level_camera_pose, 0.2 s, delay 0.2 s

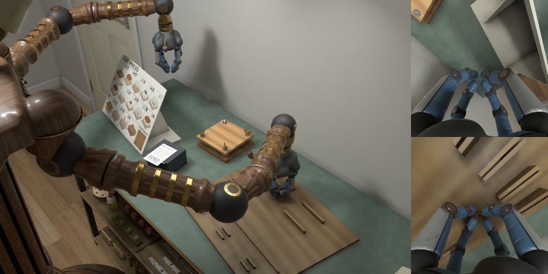R 210 1164 1214, 0 100 0, 85 0 53, 30, tips 0 -25 179, 21 0 177, 0 24 179, -20 0 177. L -203 955 1782, 0 100 0, -70 0 -71, 16, tips 0 18 179, 18 0 179, 0 -18 178, -18 0 179. Base. Camera 1193, -3 60 80, 100 5 0
R553791553500600500585500553030t500500500i500500500m500500500r500500500 L449739695500600500430500429016t500500500i500500500m500500500r500500500 B500500500

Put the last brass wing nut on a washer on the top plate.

R553789553500600500585500553015t500505498i499500499m500492497r501500499
